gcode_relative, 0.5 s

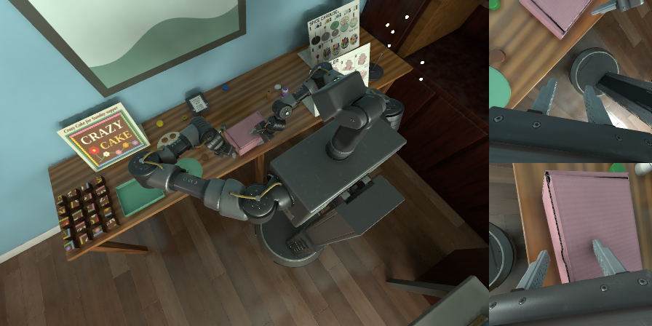R 493 -20 86, 39 35 -85, 91 2 42, 70. L 417 188 247, 0 -26 -96, -87 -48 13, 45. Base. Camera -60 349 1219, 37 -18 -91, -56 -83 -6

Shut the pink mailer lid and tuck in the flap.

T1 G91 G1 X-0.8 Y0.3 Z-4.6 A-0.1 B0.2 C0.0 S73.2
T2 G91 G1 X0.0 Y0.3 Z-0.1
